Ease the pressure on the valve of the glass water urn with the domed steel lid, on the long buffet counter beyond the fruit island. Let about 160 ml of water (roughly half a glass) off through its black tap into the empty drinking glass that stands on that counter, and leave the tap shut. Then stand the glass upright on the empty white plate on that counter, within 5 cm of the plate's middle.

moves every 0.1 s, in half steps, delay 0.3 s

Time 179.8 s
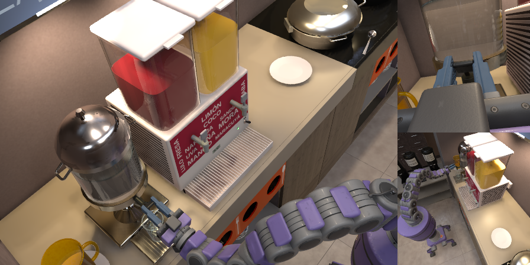C550 R434745393427477565567499575028e524717351

hold
hold
hold
hold
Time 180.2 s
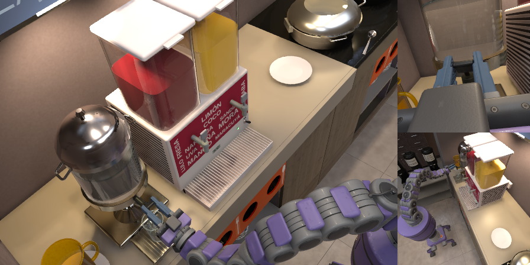C550 R434745393427477565567499575028e524717351

hold
R505496509493500497500
R504494511488500491500
R503494512481500483500
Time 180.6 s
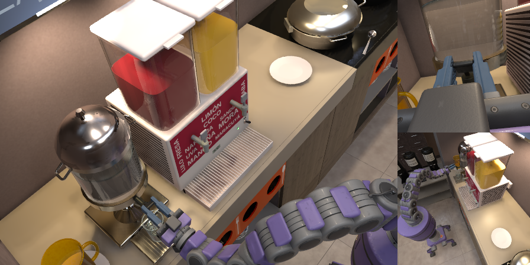C550 R434745393427477565567498575028e524717351

R501494513475500478500
R499494514473500474500
R499494514470500474500
R498496513470500474500
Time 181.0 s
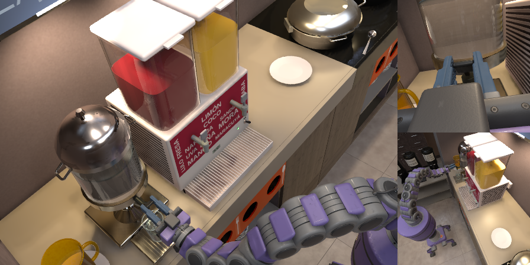C550 R433744394426487566567499574028e525711352

R498496513470500474500
R498498513470500474500
R497500511469498472500
R497500511472498472500
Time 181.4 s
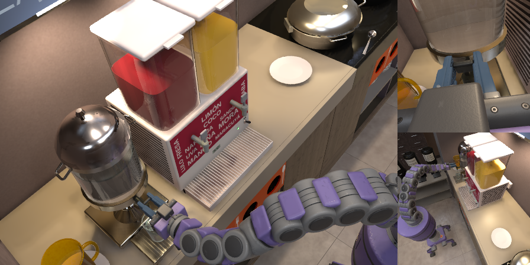C550 R431743396427516566567499574028e528698356

R496500509474498476500
R498500508479498480500
R500500507482498485500
R500500507486498488500
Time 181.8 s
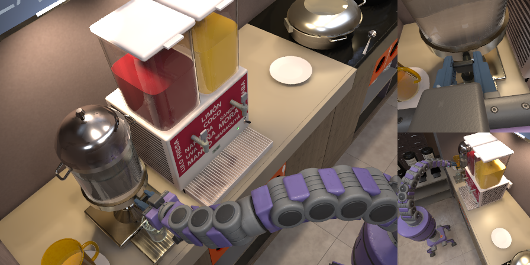C550 R430743398433540562567499574028e528692361

R500500504488498491500
R499500503
hold
R499500503492498495500
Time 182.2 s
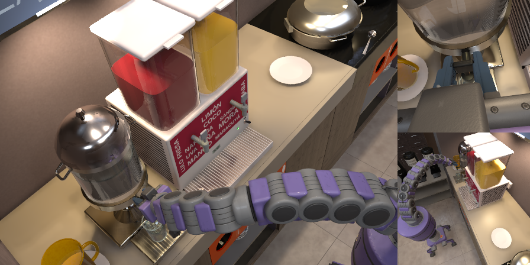C550 R429743399440558555567499574028e526691363

hold
hold
R499500503493498497540
R499502503493498497540
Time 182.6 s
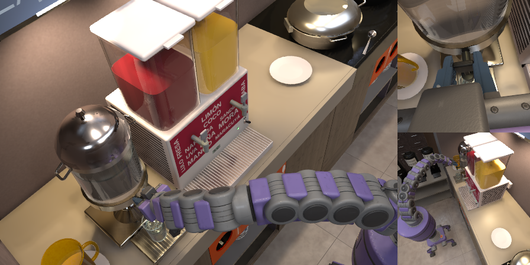C550 R429743399441560555567499574028e525692362

R501502502493498497540
R506496499497498499540
R509496499498500501540
R509498499498500501537
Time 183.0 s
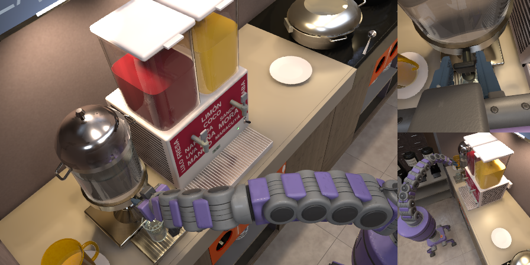C550 R428744399442561553567499574040e524692363

R515500494
R523502484
R536510471
R546522463500498500500
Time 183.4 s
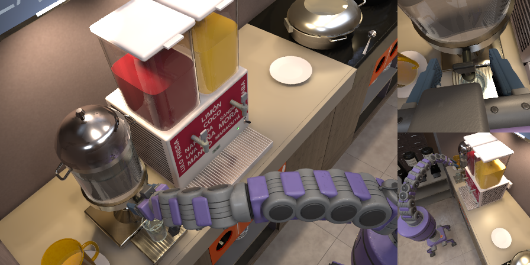C550 R428745399442562552567500575076e525691364

R549536466501494502500
R543550474502488503500
R533574489505484504500
R522588498504480507500
